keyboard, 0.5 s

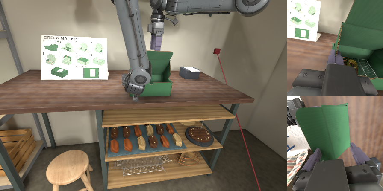R 66 86 767, 0 100 0, -15 0 99, 94. L -56 230 717, -15 13 98, 99 1 15, 6. Base. Camera 336, 2 43 90, 100 -6 0

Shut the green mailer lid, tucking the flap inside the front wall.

R> d4 f43 s18 L> x6
